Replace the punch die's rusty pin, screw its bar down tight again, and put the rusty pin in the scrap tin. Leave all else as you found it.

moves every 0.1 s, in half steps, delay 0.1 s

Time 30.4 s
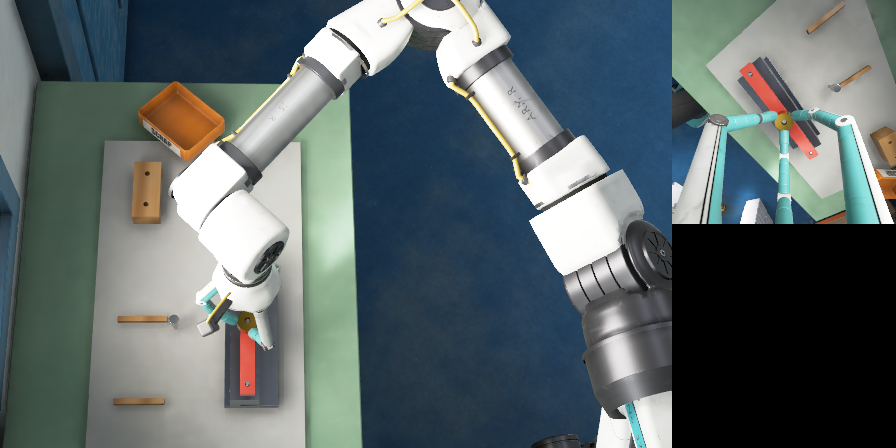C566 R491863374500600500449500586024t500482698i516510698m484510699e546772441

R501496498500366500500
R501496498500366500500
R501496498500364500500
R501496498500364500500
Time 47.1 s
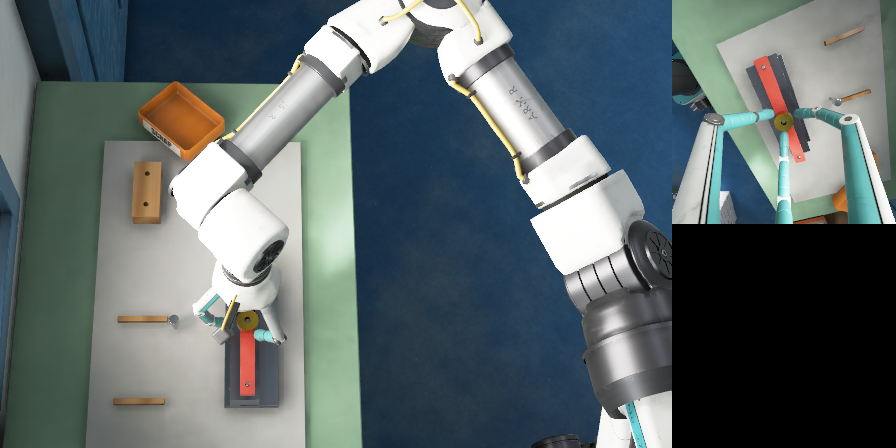C566 R491862374500600500435500576036t500476699i521512699m479512699e546770441

R501496498500642500500
R503496497500642500500
R503496497500642500500e501492498
R504498499500642500500
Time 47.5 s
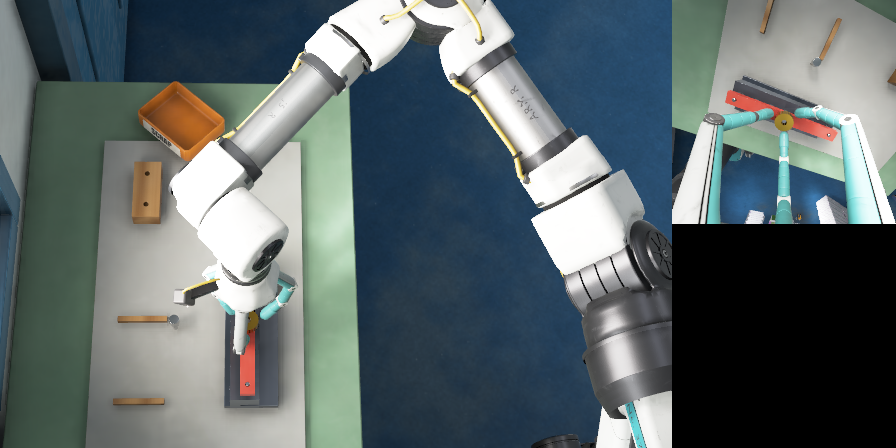C566 R491862374500600499523500597038t500475699i522513700m478513700e547768440

R502498499500644500500e502500501
R502498499500644500500
R501496498500644500500
R501496498502642499500
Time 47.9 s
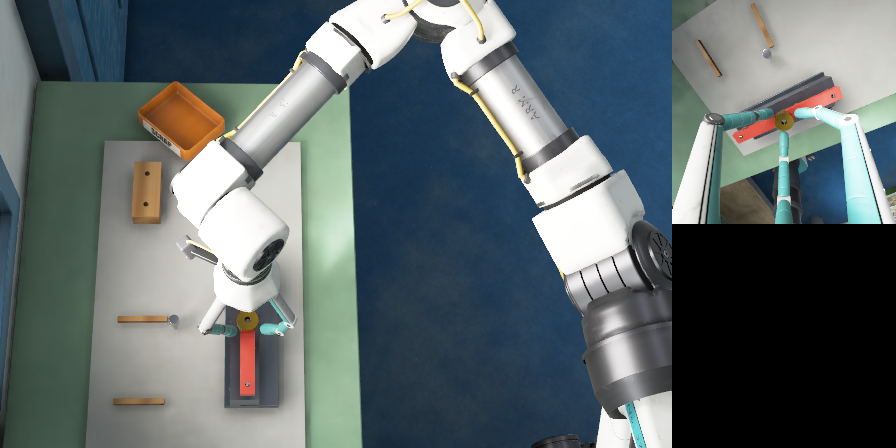C566 R491862374500600499588500548038t500475699i522513700m478513700e547766440

R504498499502642499500e499490496
R501498498502642499500
R501498498500644500500
R501496498500644500500e501492498
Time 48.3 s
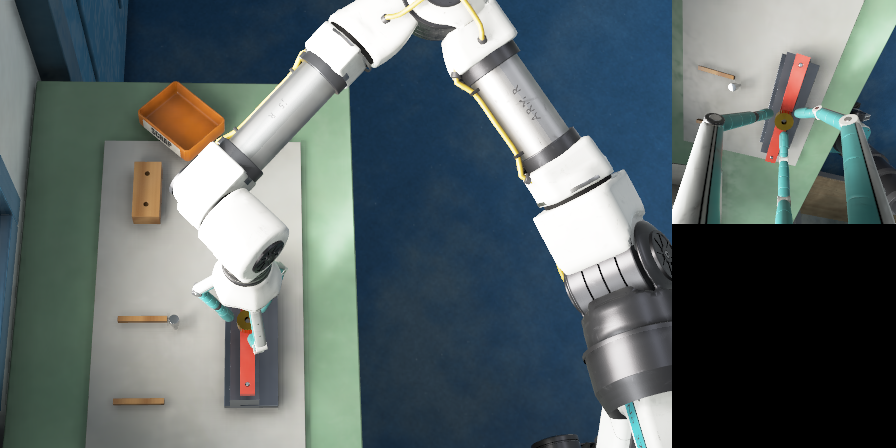C566 R491862374500600500594500467038t500475699i522513700m478513700e547764438

R502498499500644500500
R502498499500642500500
R504498499500642500500
R503496497500634500500e500488494
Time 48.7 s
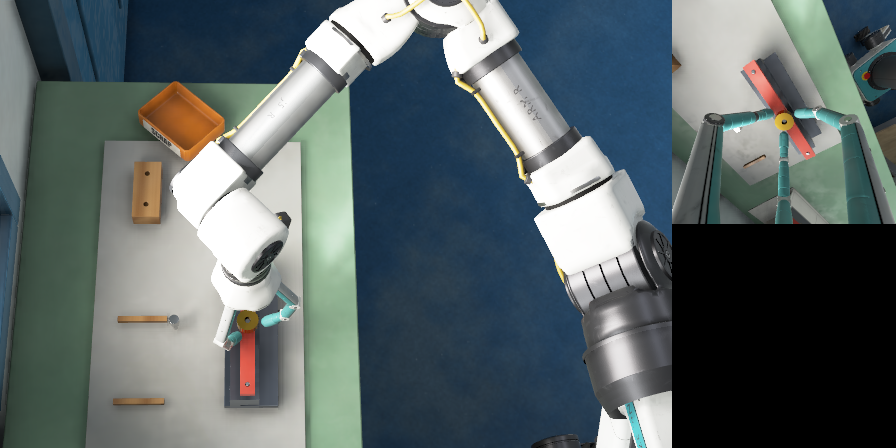C566 R491862374500600500539500408038t500475699i522513700m478513700e547761437

R503496497500596500500
R501498498500552500500
R502498499
hold
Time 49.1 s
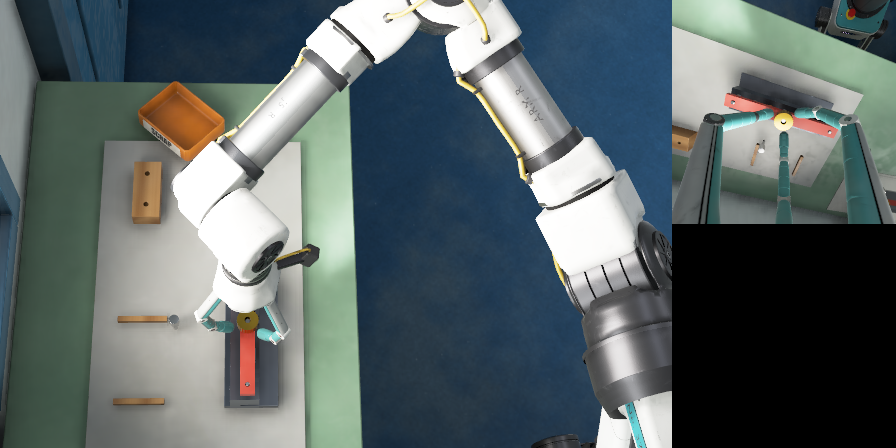C566 R491862374500600500479500402038t500475699i522513700m478513700e547759436

hold
hold
Rt500504500i495497500m505497500
R501498498500498500500
R501498498500496500500t500504500i495497500m505497500
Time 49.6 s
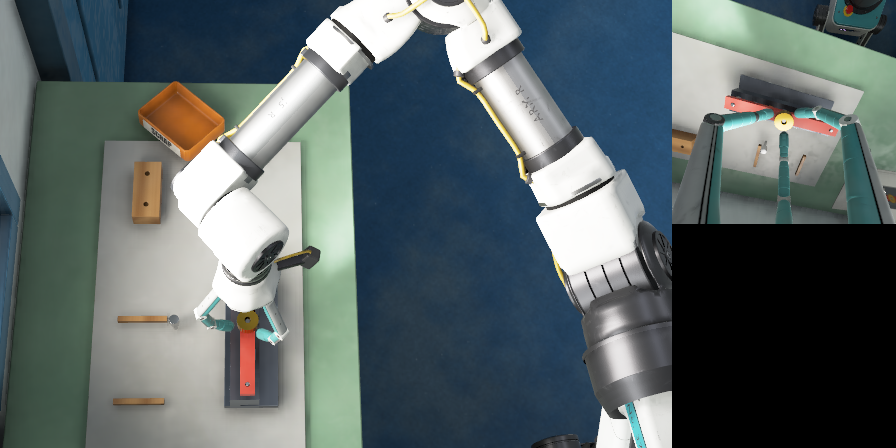C566 R491862374500600500477500403037t500475699i522513700m478512700e547759436

R502498499500492500500t500504500i497498500m503498500
R504498499500478500500t500506498i491495497m509495497
R504498499501460502500t500513496i482490493m518490493
R503498497501426502500t500518493i475485489m525486489
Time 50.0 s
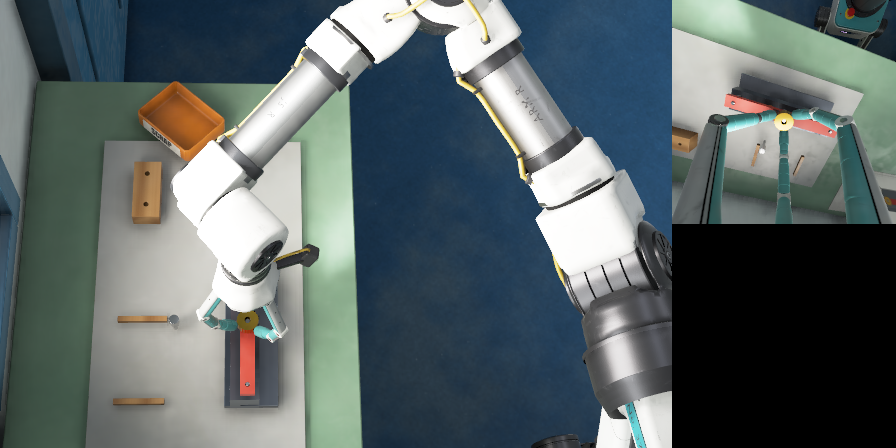C566 R491862374500600500480500402027t500480699i517510700m483510700e547759436

R501496498500394500500i477485490e501520510
R501496498502372499500m525488490
R502496499500364500500t500516495i479485491m525489490
R502496499501362502500e504524513
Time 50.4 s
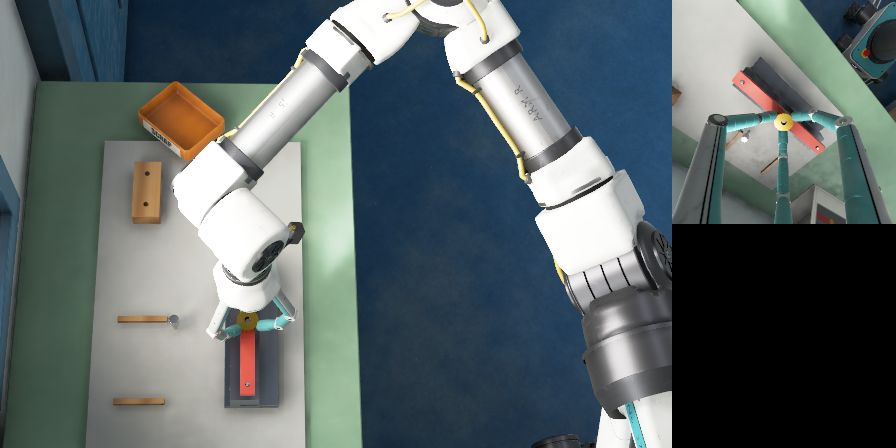C566 R491862374500600500534500406024t500482698i515510699m484508699e547761437

R501496498500362500500i479484490
R501496498500360500500
R501496498500360500500e500520508
R504496499501360502500
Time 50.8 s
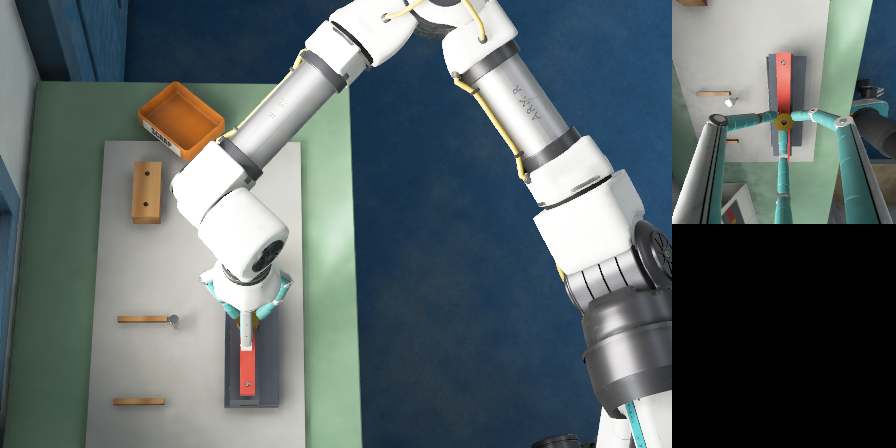C566 R491862374500600500591500459024t500482698i515510699m484509699e547763438

R502496499501362502500
R501496498501362502500e503520510
R501496498500362500500
R501496498500360500500
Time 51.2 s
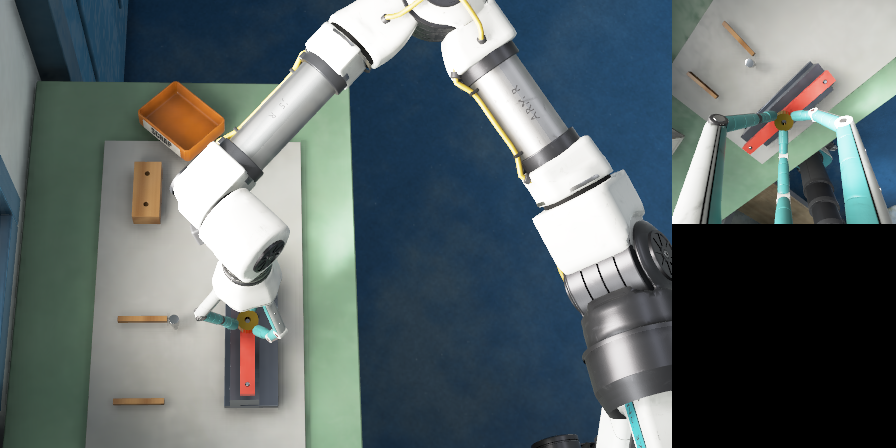C566 R491862374500600500592500538024t500482698i515510699m484509699e547766439

R501496498500360500500m525489490
R501496498500360500500e502516508
R502496499500362500500
R502496499500362500500
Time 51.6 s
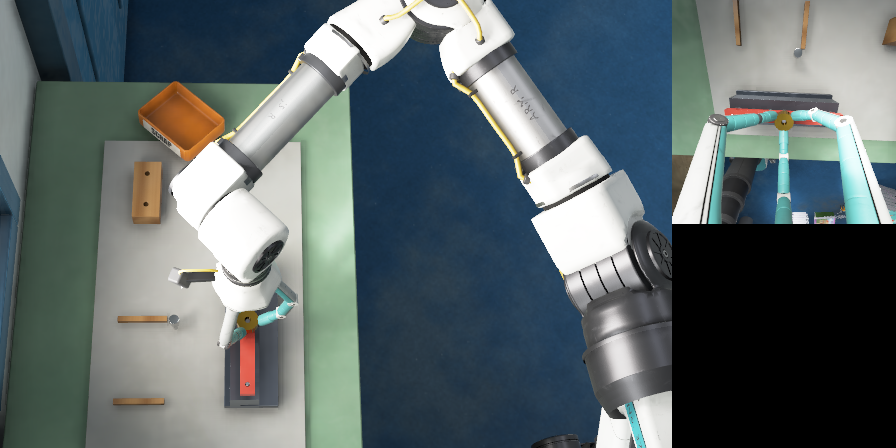C566 R491862374500600500536500593024t500482698i515510699m484509699e546767440

R503496497500362500500e502518508
R503496497500360500500
R501496498500360500500
R502496499500360500500
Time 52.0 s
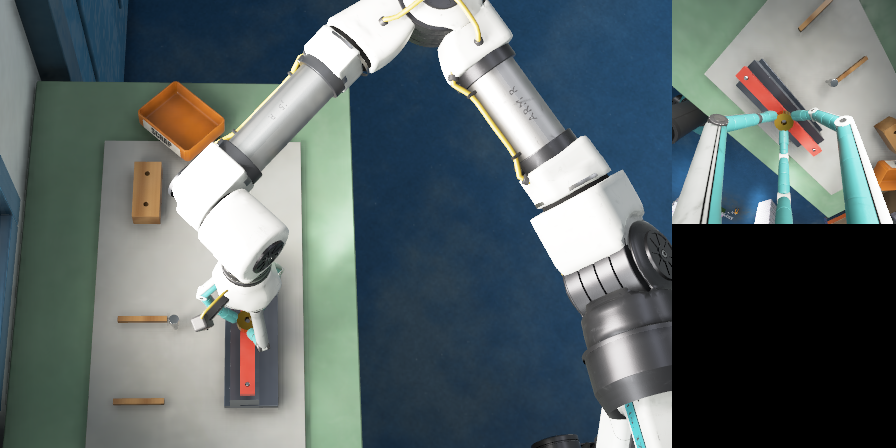C566 R491862374500600500457500590024t500482698i515510699m484509699e546770440

R502496499500360500500m525490490e504512507
R502496499500362500500
R503496497500362500500
R503496497500362500500e502516506
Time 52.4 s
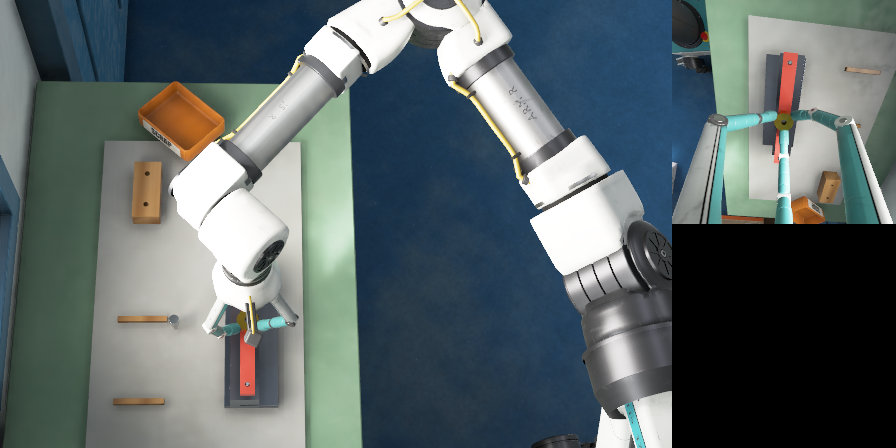C566 R491862374500600500405500531024t500482698i516509699m484509699e547771441

R501496498500368500500
R501496498500406500500
R501496498500448500500
hold
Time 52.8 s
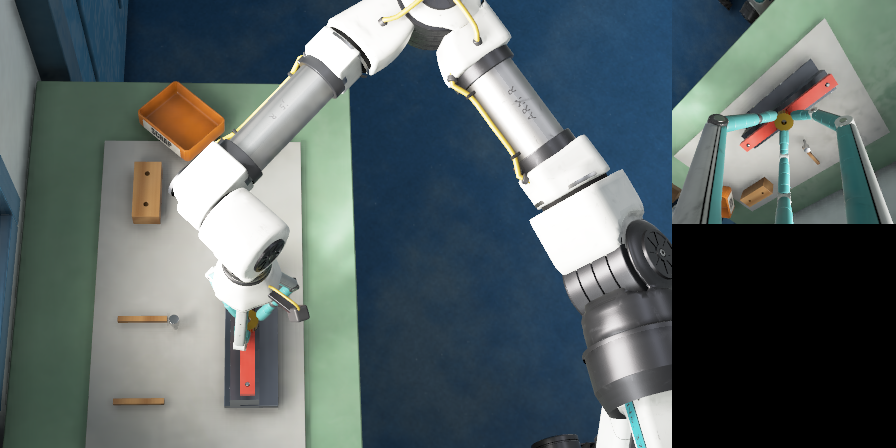C566 R491862374500600500407500464024t500482698i516509699m485509699e547772441

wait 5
R501494498
hold
hold
R501494498500504500500t500508498i488493496m513495496
R503494497500514500500t500501500i499500500m500500501
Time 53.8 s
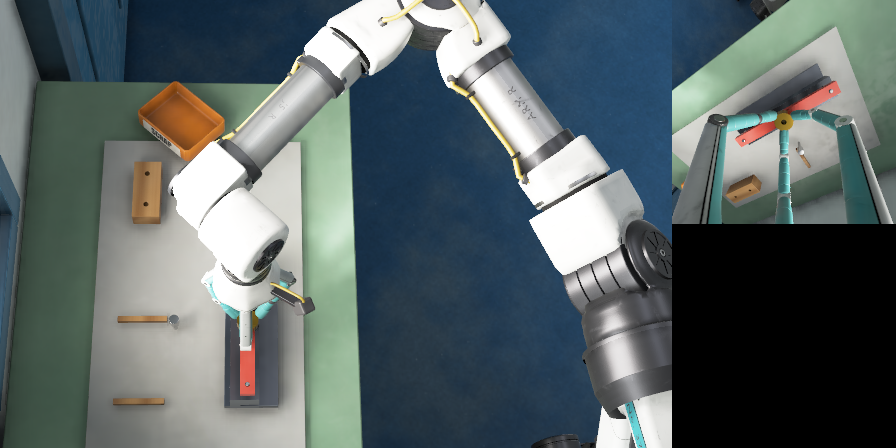C566 R491862374500600500413500451024t500482698i516509699m485509699e546772441

R503494497500554500500t500499500i501500500m499501500
R503496497500594500500t500499500i501501500m499501500
R501496498500626500500t500498499i501501499m499500499e502498501
R502498499500638500500t500498499i502502499m498500499
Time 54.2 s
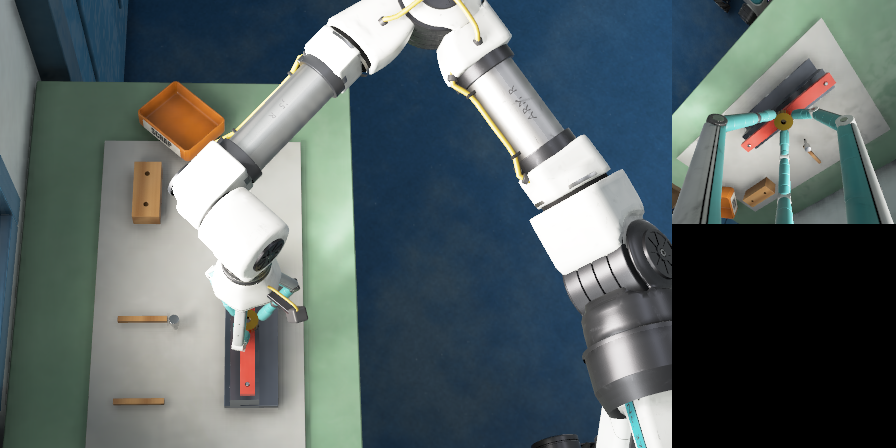C566 R491862374500600500406500467028t500479699i518509700m483511700e547771441

R502498499500642500500t500498500i502501500
R504498499500642500500e502502501
R504498499500644500500i502501501m498501501
R504498499500644500500t500499501
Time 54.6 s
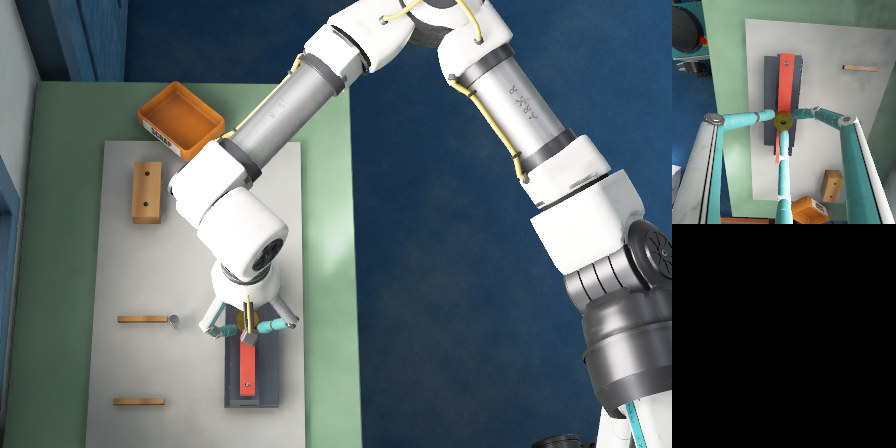C566 R491861374500600500410500544032t500477698i519511699m481511699e547770441

R502498499500644500500i502501500m498501500
R501496498500642500500t500498501m499501500e502494499
R501498498500642500500m499501500
R501498498500642500500
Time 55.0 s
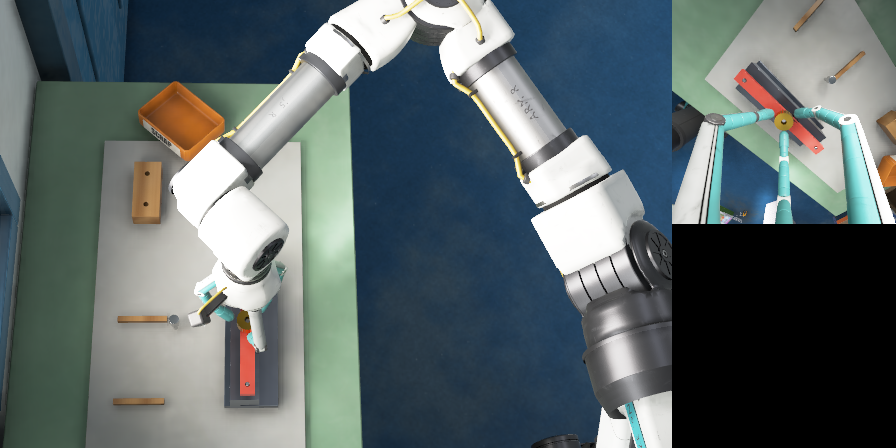C566 R491862374500600500482500598036t500476699i522512699m479512699e547769440

R503498497500644500500e502496499
R503496497500644500500
R504498499502644499500
R502498499502642499500e499494498
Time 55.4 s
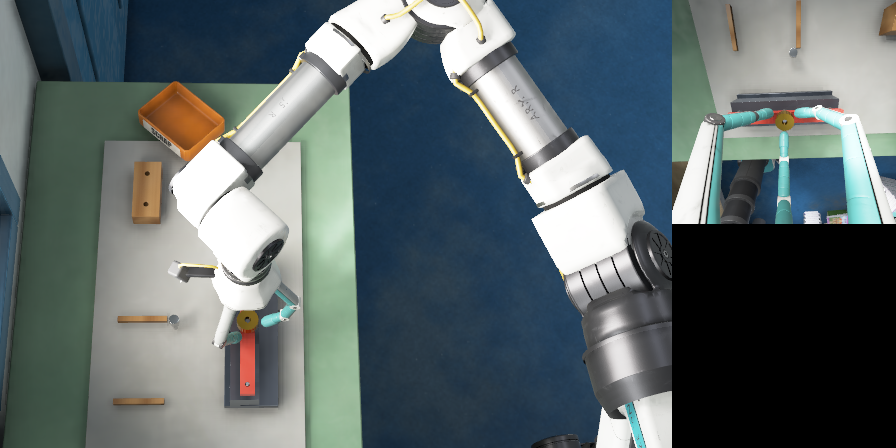C566 R491862373500600499561500579037t500475700i522512699m478513699e547767440

R501496498500642500500
R501498498500642500500
R502498499500642500500
R504496499500644500500e501492496
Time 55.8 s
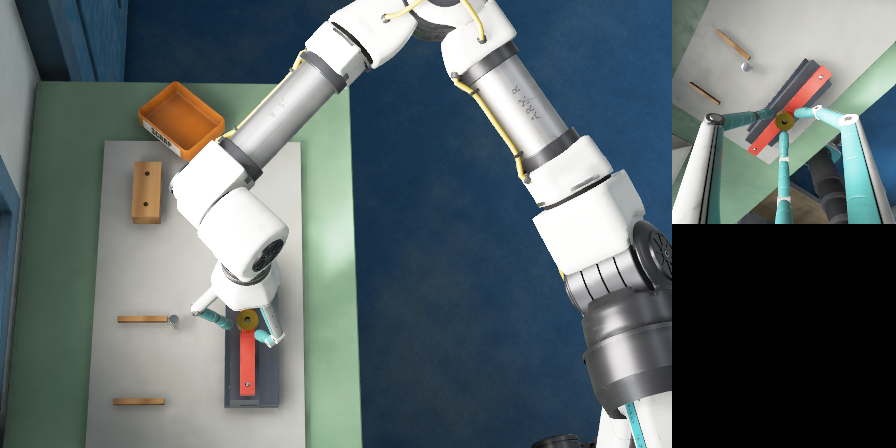C566 R491862374500600500598500518037t500475700i522512699m478513699e547765439

R501496498500644500500
R504498499500644500500
R502498499502642499500e501486496
R501496498502642499500
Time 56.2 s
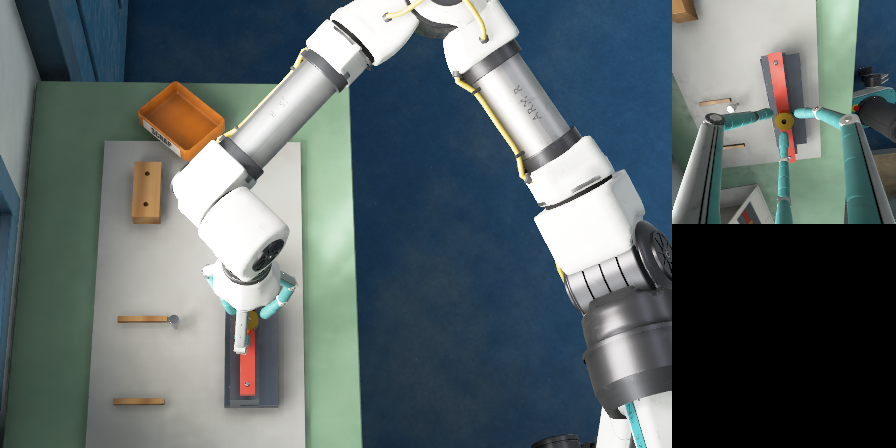C566 R491862374500600500573500431037t500475700i522512699m478513699e547762438

R501496498500642500500
R501498498500636500500e501488496
R504498499500596500500
R504498499500552500500
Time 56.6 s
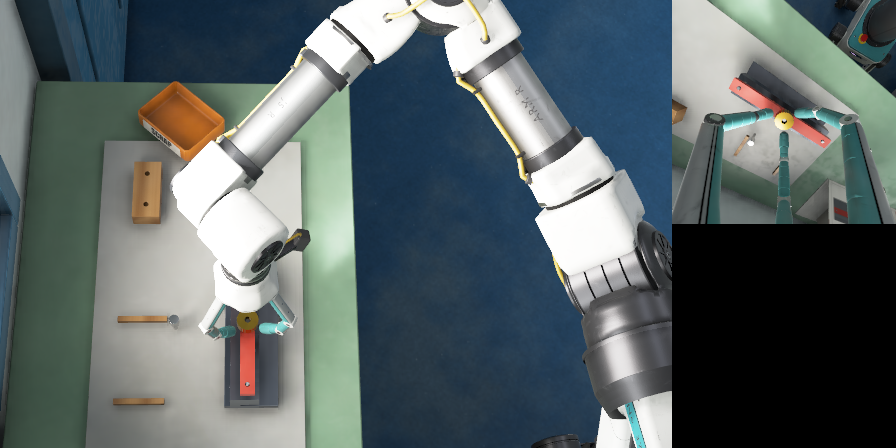C566 R491862374500600500509500400037t500475700i522512699m478513699e547759436

hold
hold
hold
hold
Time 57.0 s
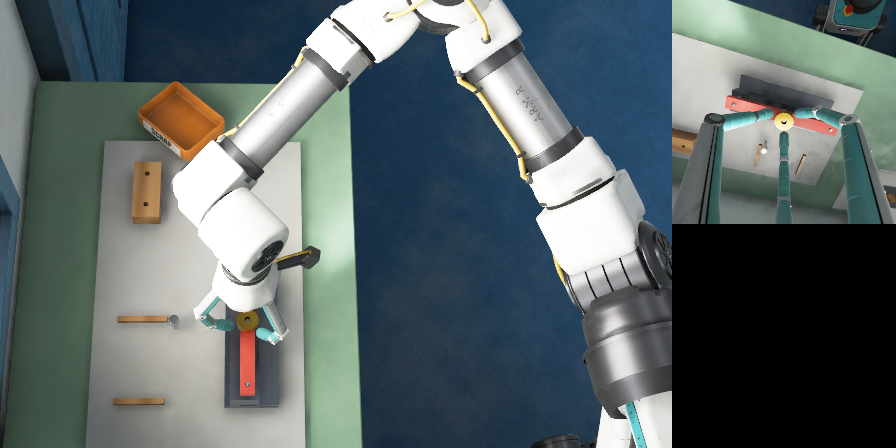C566 R491862374500600500476500403037t500475700i522512699m478513699e547758436

R501498498t500506500i496498500m504497500
R501498498500498500500
R501498498500496500500t500506500i496498500m504497500
R503498497500492500500t500501500i496498500m504498500
R503498497500478500500t500506498i494497498m506497498
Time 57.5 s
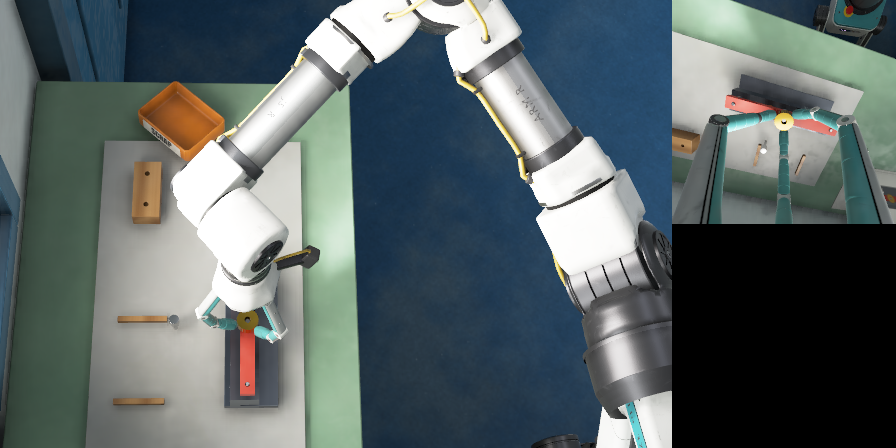C566 R491862374500600500478500403028t500480700i518511699m482510700e547758436

R503500497500458500500t500513495i486492494m515492494
R501498498500424500500t500521493i478487491m523488490
R501498498500394500500t500520493i479486491m524488490e501522512
R503496497501374502500t500517494i482486492m521490492
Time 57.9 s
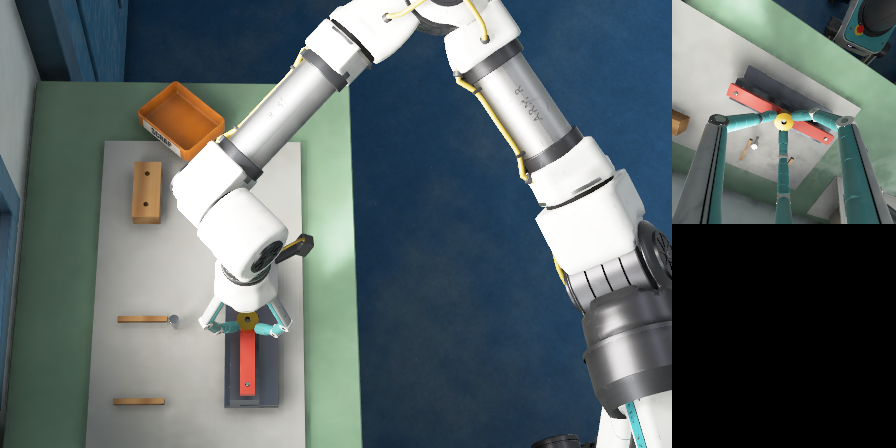C566 R491862374500600500507500400024t500482699i515511698m484508699e547759436

R503496497501364502500t500519493i480484491m523490491
R504496499500362500500e504524513
R503496497500360500500t500513497i487488495m516494495
R504496499500362500500t500514496i486487494m517493494
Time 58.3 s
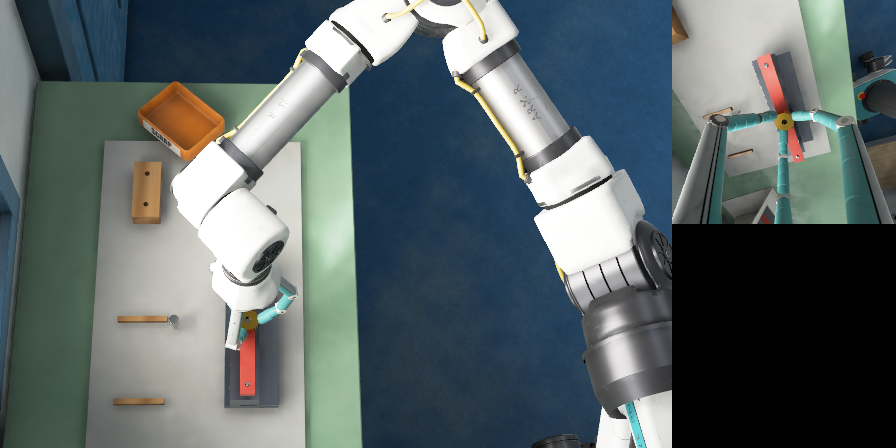C566 R491862374500600500568500427024t500482699i516511698m484508698e547762438

R504496499501362502500t500513497i487488495m515493495e503522510
R502498499501362502500t500513496
R502498499500360500500
R502496499500360500500e500520506
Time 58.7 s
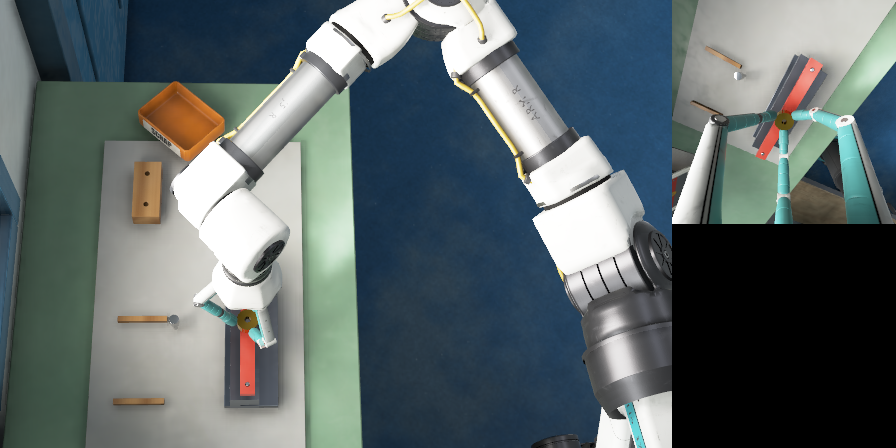C566 R491862374500600500600500509025t500481699i516510699m484509699e547765439

R502496499500360500500
R502498499500360500500
R502496499500362500500e502516508
R501496498500362500500t500514496i485487494m517492494
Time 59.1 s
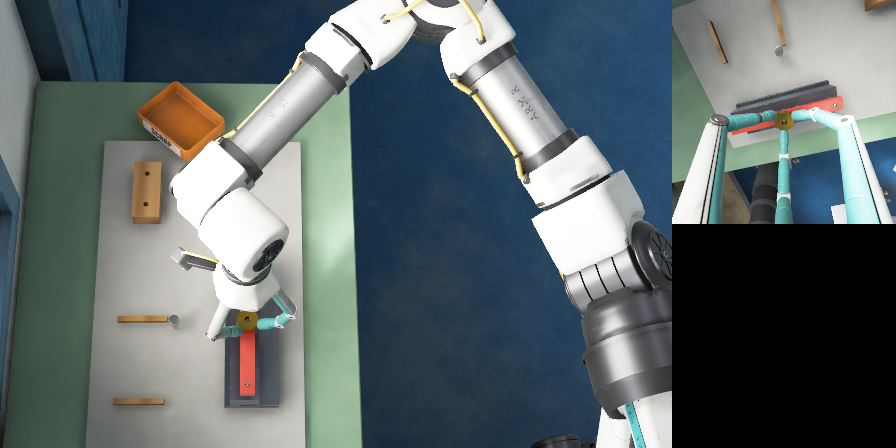C566 R491862374500600500570500572025t500481699i516510699m484509699e547767440

R501498498500362500500t500515495i484486493m518491493
R501496498500360500500e502514508
R501496498500360500500
R501496498498360501500t500516495i482486492m519489492
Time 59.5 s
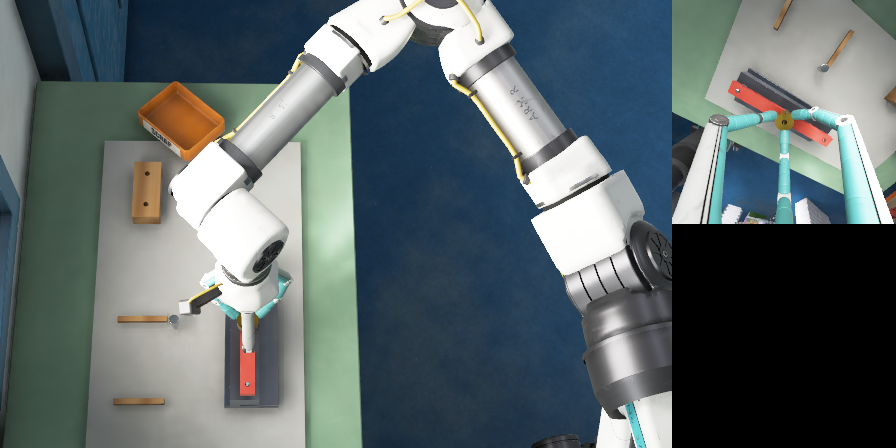C566 R491862374500600500486500599024t500482699i517509699m485510699e546768440

R501496498498360501500t500518494i479485491m521487491e502518506
R501496498500360500500m522486491
R501496498500362500500i479485491
R501496498500362500500m522487491
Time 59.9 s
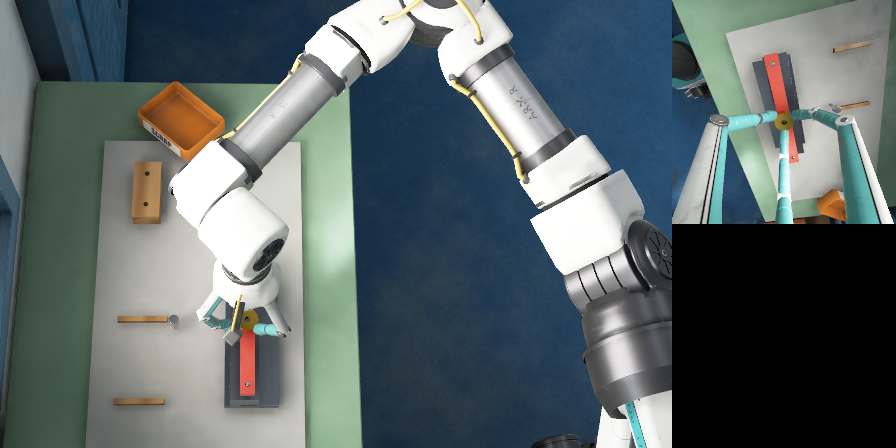C566 R491862374500600500425500566024t500482699i517509699m485509699e547770441

R501498498500362500500e502514506
R501498498500360500500
R501498498500368500500i478487491m521486491
R503496497500406500500
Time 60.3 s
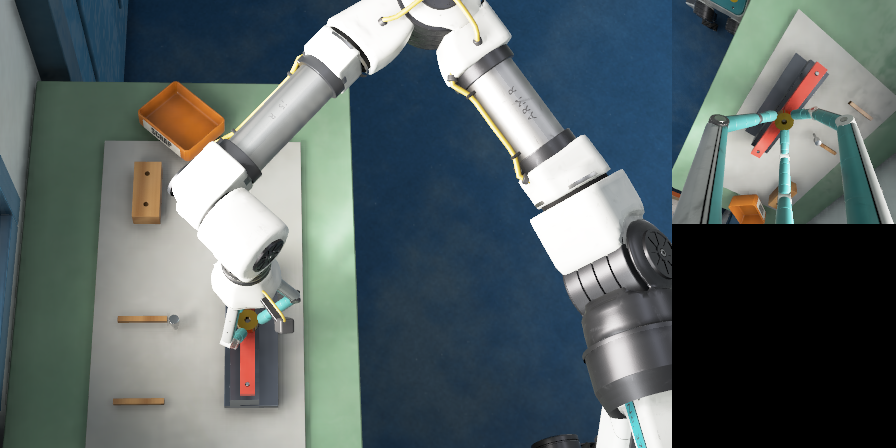C566 R491862374500600500402500481024t500482699i517508699m485510699e546772441

R503496497500450500500
R503496497500482500500
Ri477487491m520485491
hold
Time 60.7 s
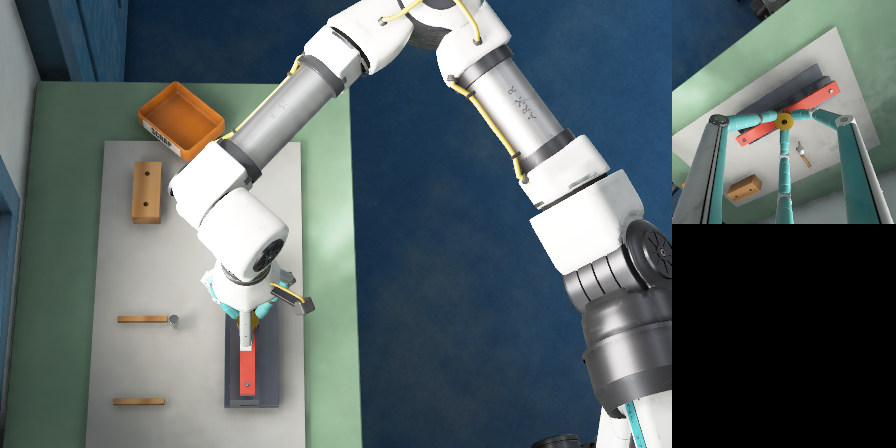C566 R491862374500600500413500451024t500482699i517509699m485509699e546772441

hold
R501494498
R501492498
R501488498
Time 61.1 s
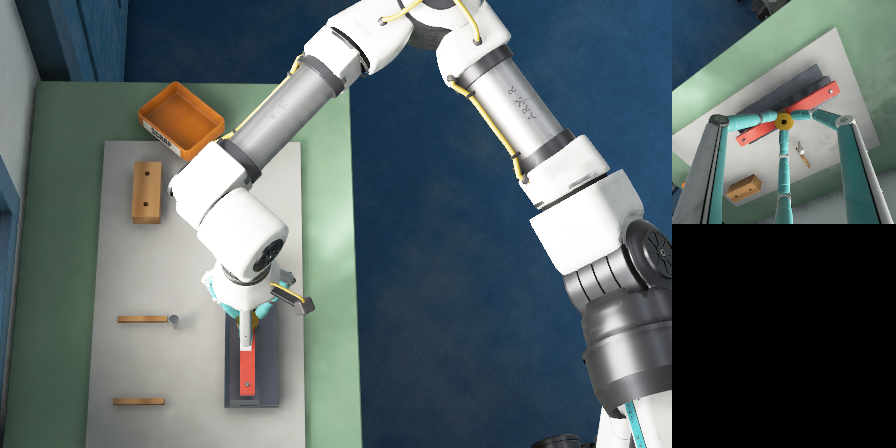C566 R491862374500600500413500451024t500482699i516509699m485509699e546772441

R503486497
R503486497
hold
hold
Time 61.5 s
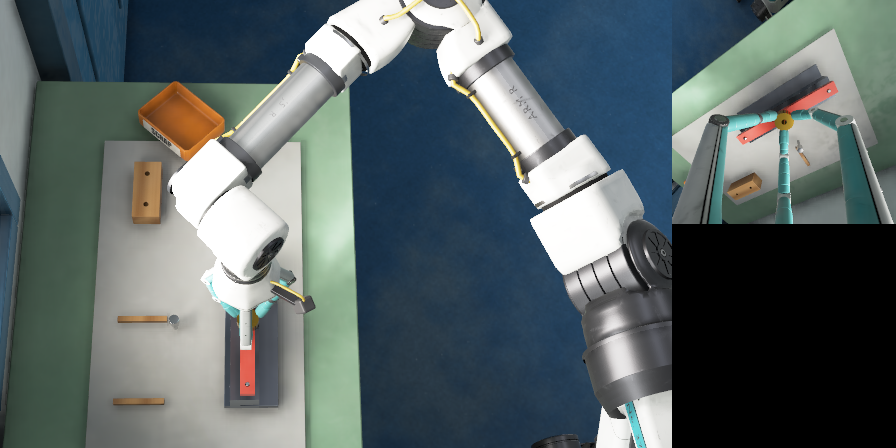C566 R491860374500600500413500451024t500482699i516509699m485509699e547771441

R502496499
hold
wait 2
R501482504500510500500
R498470517500524500500
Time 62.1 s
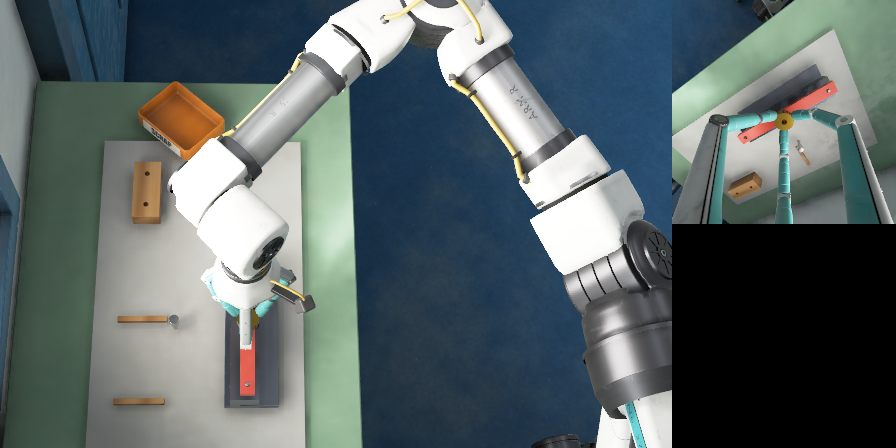C566 R491860374500600500413500451024t500482699i516509699m485509699e547771441

R490470553500542500500e532520526
R482484592500558500500
R473498621500566500500
R472508632500570500500
